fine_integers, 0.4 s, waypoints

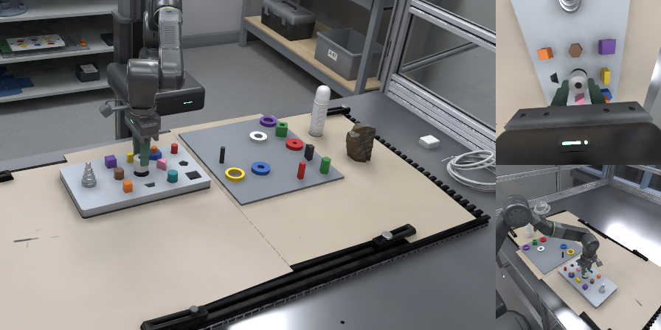R 615 -285 910, 0 0 -100, -100 0 0, 37. Base. Camera 1816 -758 1732, -70 47 -54, 49 86 10
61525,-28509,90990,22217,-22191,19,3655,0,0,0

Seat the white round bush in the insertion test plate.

61624,-28336,90790,22194,-22170,-38,2710,-1,31,0
